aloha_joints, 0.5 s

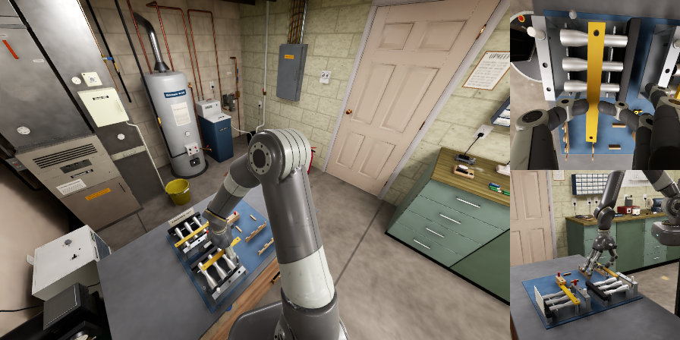R joints 1 31 27 126 -39 32 14, 458 172 135, 3 1 -100, 88 48 3, 13, tips 0 -22 160, 30 95 176, 0 14 160, -30 101 174. Torso joints 861. Base. Camera 24 135 924, 77 -20 -61, -26 -97 0
[0.016, 0.548, 0.477, 2.197, -0.689, 0.555, 0.242, 0.09, 0.000, -0.022, 0.160, 0.030, 0.095, 0.176, 0.000, 0.014, 0.160, -0.030, 0.101, 0.174, 0.861, 0.000, 0.000, 0.000]

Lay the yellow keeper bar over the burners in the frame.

[-0.135, 0.557, 0.397, 2.309, -0.720, 0.424, 0.446, 0.00, 0.000, -0.001, 0.145, 0.030, 0.095, 0.176, 0.000, -0.013, 0.142, -0.030, 0.107, 0.170, 0.861, 0.000, 0.000, 0.000]
